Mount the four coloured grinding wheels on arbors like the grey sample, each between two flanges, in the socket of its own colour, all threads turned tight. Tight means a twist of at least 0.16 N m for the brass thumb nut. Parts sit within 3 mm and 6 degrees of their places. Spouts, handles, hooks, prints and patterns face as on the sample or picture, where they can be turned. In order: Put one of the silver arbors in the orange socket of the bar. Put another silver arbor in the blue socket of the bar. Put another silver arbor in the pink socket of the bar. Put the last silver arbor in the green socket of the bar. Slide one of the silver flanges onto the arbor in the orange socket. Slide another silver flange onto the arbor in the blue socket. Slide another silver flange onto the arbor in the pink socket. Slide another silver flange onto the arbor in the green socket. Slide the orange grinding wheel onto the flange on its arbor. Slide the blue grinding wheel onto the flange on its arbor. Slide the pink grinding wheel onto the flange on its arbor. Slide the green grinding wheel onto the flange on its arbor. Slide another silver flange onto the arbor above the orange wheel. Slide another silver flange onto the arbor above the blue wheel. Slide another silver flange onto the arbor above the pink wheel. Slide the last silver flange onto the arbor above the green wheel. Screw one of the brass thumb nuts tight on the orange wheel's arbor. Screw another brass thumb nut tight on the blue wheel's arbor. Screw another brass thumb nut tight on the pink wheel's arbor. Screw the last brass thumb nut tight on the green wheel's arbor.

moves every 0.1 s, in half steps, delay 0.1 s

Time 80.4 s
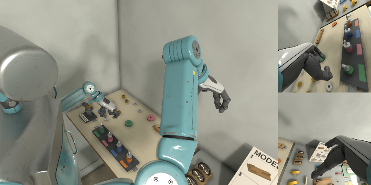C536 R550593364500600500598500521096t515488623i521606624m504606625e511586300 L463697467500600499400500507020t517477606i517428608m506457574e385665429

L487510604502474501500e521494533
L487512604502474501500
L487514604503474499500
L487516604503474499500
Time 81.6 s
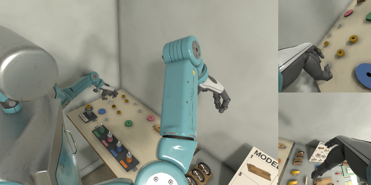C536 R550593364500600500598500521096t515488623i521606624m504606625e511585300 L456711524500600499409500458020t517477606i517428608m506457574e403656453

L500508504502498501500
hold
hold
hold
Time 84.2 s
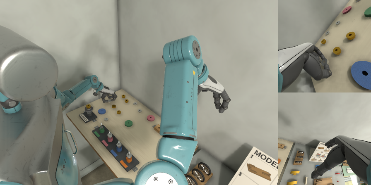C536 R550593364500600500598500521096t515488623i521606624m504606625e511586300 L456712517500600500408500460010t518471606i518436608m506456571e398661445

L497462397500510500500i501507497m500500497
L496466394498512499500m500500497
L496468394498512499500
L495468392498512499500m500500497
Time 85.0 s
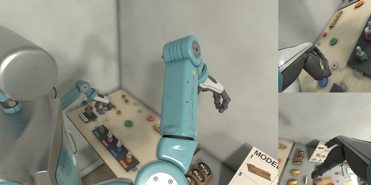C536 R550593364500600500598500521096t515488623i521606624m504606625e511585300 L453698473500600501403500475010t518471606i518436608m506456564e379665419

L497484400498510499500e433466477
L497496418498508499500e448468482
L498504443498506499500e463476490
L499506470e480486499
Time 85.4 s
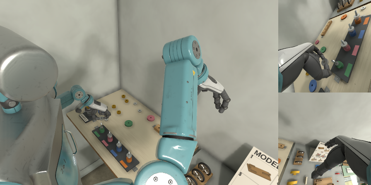C536 R550593364500600500598500521096t515488623i521606624m504606625e511586300 L453696454500600501402500481010t518471606i518436608m506455563e368659414

hold
hold
hold
hold
L500502500
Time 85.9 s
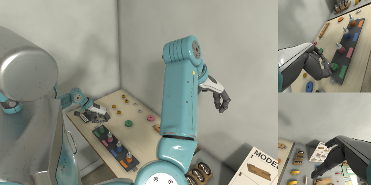C536 R550593364500600500598500521096t515488623i521606624m504606625e511586300 L453696452500600500402500482010t518471606i518436608m506455563e367659415

L500504500
L500506500
L500510500
L500512500
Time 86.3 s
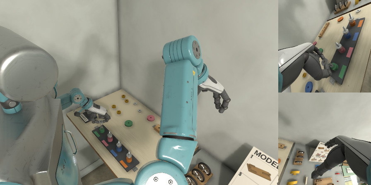C536 R550593364500600500598500521096t515488623i521606624m504606625e511586300 L453698452500600500402500482010t518471606i518436608m506455563e367659414

L500512500
L500512500
L500512500e493492510
L500512500e489486517
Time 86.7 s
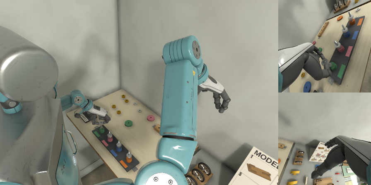C536 R550593364500600500598500521096t515488623i521606624m504606625e511586300 L453700452500600500402500482010t518471606i518436608m506455563e367658414

L500512500e490488515
L500512500
L500496500e502504496
hold
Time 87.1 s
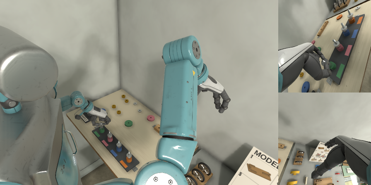C536 R550593364500600500598500521096t515488623i521606624m504606625e511586300 L453702452500600500402500482010t518471606i518436608m506455563e366657416

hold
hold
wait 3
L500502500
L500506500t500496499
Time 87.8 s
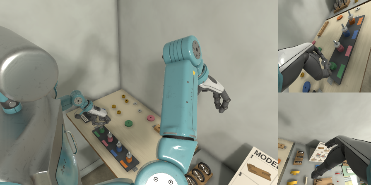C536 R550593364500600500598500521096t515488623i521606624m504606625e511586300 L453701452500600500402500482010t518471606i518436608m506455563e366658416

L500510500
L500512500
L500512500
L500512500
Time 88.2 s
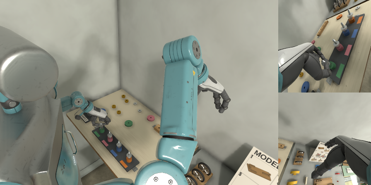C536 R550593364500600500598500521096t515488623i521606624m504606625e511586300 L453703452500600500402500482010t518471607i518436608m506455563e366658415

L500510500
L500510500
L500510500
L500510500
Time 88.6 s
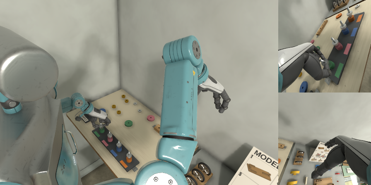C536 R550593364500600500598500521096t515488623i521606624m504606625e511586300 L453705452500600500402500482010t518471607i518436608m506455563e366658415

L500508500
hold
hold
Lt499497499i501506497
Lt500499499i500502499
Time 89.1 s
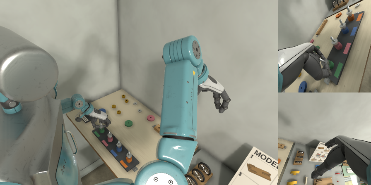C536 R550593364500600500598500521096t515488623i521606624m504606625e511586300 L453706452500600500402500482010t518471607i518436608m506455563e366658414

Lt500501500i500499500
L500498500t500502500
L500474500t500503500i500498500
L502450501t500503501i500498500
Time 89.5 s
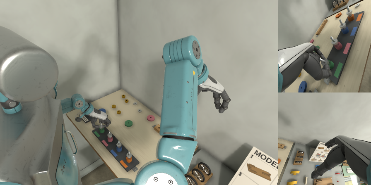C536 R550593364500600500598500521096t515488623i521606624m504606625e511586300 L453705452500600500402500482013t518473607i517435608m506455563e366658415

L508442497500502500500t499505500i499494499m500500502
L519450489t498510501i499489499m500501506
L545464474500504500500t498510504i498486504m500500506
L572480460500506500500t498509504m500500506
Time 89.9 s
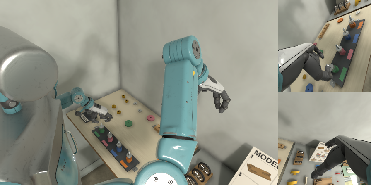C536 R550593364500600500598500521096t515488623i521606624m504606625e511586300 L457694449500600500401500483027t516482608i516424608m506456568e368659419

L588494451500508500500m500500506e579544518
L594502447500508500500e589546510
L598508445498510499500e592540505
L598512445498510499500
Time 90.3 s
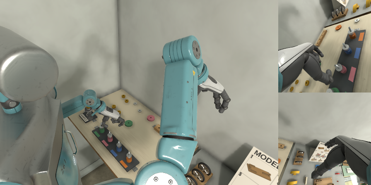C536 R550593364500600500598500521096t515488623i521606624m504606625e511586300 L476694438500600500401500489035t515487611i515419612m506456574e386668422

L598514445500510500500
L598518445500508500500
L597520446500508500500
L596520444498508499500e586510495
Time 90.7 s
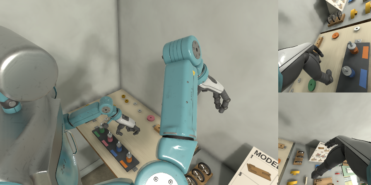C536 R550593364500600500598500521096t515488623i521606624m504606625e511586300 L497698427499600500400499496035t515488611i515419612m506456574e406673420

L595520446499510497500e581502504
L595522446499510497500e579494512
L595526446501508498500e581490508
L593528446500508500500e582486506
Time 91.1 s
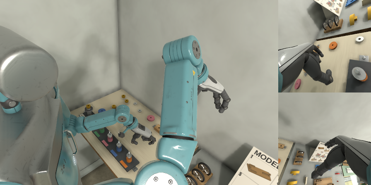C536 R550593364500600500598500521096t515488623i521606624m504606625e511585300 L517703415499600500400499502035t515488611i515419612m506456574e423672421

L590532447498508499500e581482504
L585532453498508499500e578476511
L566532464499506497500e561476513
L544528475499504497500e541480512
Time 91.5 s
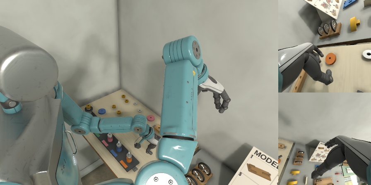C536 R550593364500600500598500521096t515488623i521606624m504606625e511586300 L534709405499600501400499508035t515488611i515419612m506456574e440667423

L520518488e520490506
L506506496
hold
hold
L500510500
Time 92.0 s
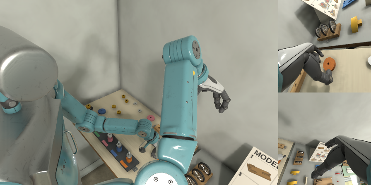C536 R550593364500600500598500521096t515488623i521606624m504606625e511586300 L537711404500600500400500508035t515488611i515419612m506456574e442666424

L500520500
L500524500
L500520500
L500516500
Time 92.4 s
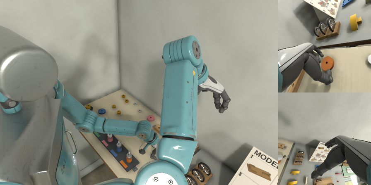C536 R550593364500600500598500521096t515488623i521606624m504606625e511586300 L537715404500600500400500508035t515488611i515419612m506456574e442666423

L500510500
L500506500
hold
hold
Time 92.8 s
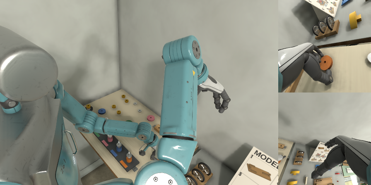C536 R550593364500600500598500521096t515488623i521606624m504606625e511585300 L537717404500600500400500508035t515488611i515419612m506456574e442666422

Lt501495496i501505496
L499506502
Lt501496496i501505496
L500502500t500501500i500499500
L500502500t500499500i500501500
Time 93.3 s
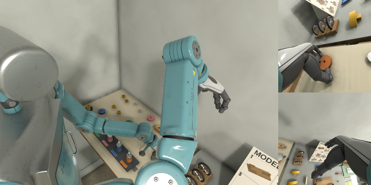C536 R550593364500600500598500521096t515488623i521606624m504606625e511586300 L537718404500600500400500508029t516484607i516422608m506456574e442667422

Lt500496500i500504500m500500497
Lt500494500i500506499
L498498499t500495500m500500497
L491484500t500493498i501507498m500500497
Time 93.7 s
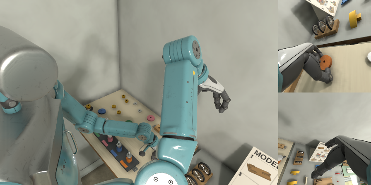C536 R550593364500600500598500521096t515488623i521606624m504606625e511586300 L537717404500600500400500508028t516483608i516424608m506456571e442667422

L479464501m500500497
L457448500m500500497
L434438498m500500497
L418438498
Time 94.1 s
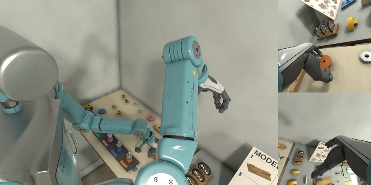C536 R550593364500600500598500521096t515488623i521606624m504606625e511586300 L528708404500600500400500508027t516482607i516424608m506456567e435668426

L411440499m500500497
L404444498
L403450497
L404462498m500499498
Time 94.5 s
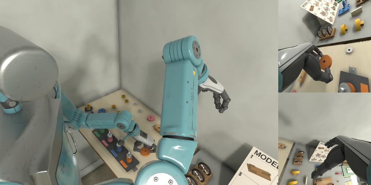C536 R550593364500600500598500521096t515488623i521606624m504606625e511586300 L509696403501600500400501508027t516482607i516424608m506456564e420669431

L411478499
L435500500
L460518500
L483518498
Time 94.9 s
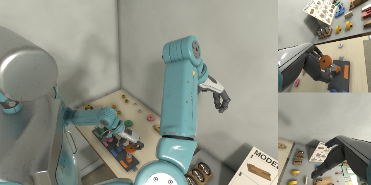C536 R550593364500600500598500521096t515488623i521606624m504606625e511586300 L495695403501600500400501508028t516482607i516424608m506455563e407668434

hold
hold
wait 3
L500502500
L499506502
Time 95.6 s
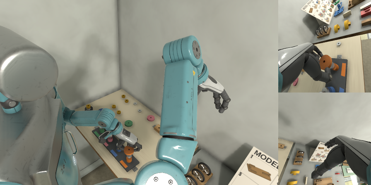C536 R550593364500600500598500521096t515488623i521606624m504606625e511586300 L494696403500600500400500508028t516482607i516424608m506455563e406668434

L499510502
L500510500
L500510500
L500510500
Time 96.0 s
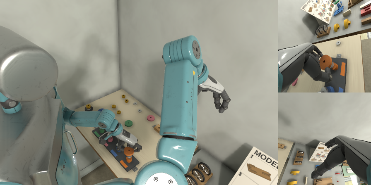C536 R550593364500600500598500521096t515488623i521606624m504606625e511586300 L494698403500600500400500508028t516482607i516424608m506455563e405668434

L500510500
L500510500
L500510500
L500510500
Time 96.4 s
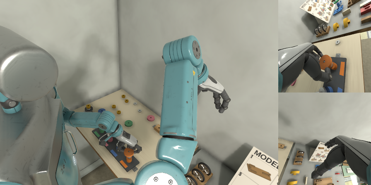C536 R550593364500600500598500521096t515488623i521606624m504606625e511586300 L494700403500600500400500508028t516482607i516424608m506455563e405668433

L500510500
L500512500
L500510500
L500510500
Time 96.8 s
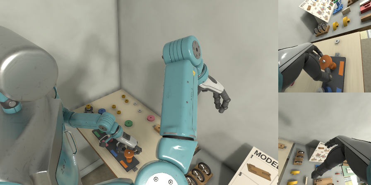C536 R550593364500600500598500521096t515488623i521606624m504606625e511586300 L494703403500600500400500508028t516482607i516424608m506455563e404668433

L500510500
hold
hold
hold
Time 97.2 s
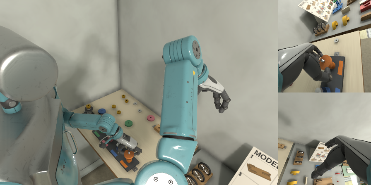C536 R550593364500600500598500521096t515488623i521606624m504606625e511586300 L494704403500600500400500508028t516482607i516424608m506455563e404669433

Lt500497499i500503499
Lt501500500i500501500
Lt500501500i500499500
L500496500t499502501i500499500
L500476500t499503501i500498501
L499458502t499503502i499497502
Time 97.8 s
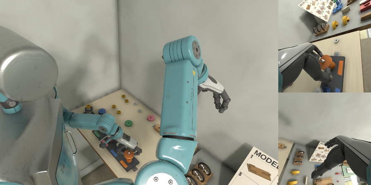C536 R550593364500600500598500521096t515488623i521606624m504606625e511586300 L494703403500600500400500508030t516484608i516422608m506455563e404668433

L493456514t499504504i499496504m500501503
L483466534500502500500i499498503m500501507
L470478559500506500500t500501502m500502507
L459488580499508502500m500501507
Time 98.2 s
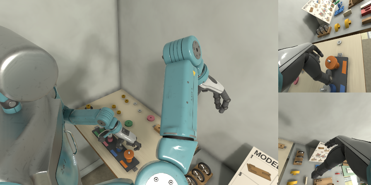C536 R550593364500600500598500521096t515488623i521606624m504606625e511586300 L492695408500600500400500509036t515488611i515418612m506456567e401665440

L451494592499508502500m500500505
L449496595500508500500
L450498598500508500500t500500499
L450500598500506500500m500500501
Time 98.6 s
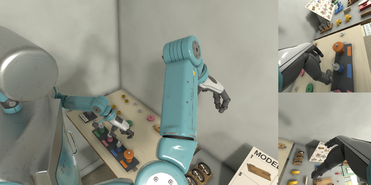C536 R550593364500600500598500521096t515488623i521606624m504606625e511586300 L482694427500600500401500515035t515488612i515419612m506457573e387649455

L451502596500506500500
L451504596502508501500e451424526
L450506598502508501500e458434517
L450508598500508500500e464446509
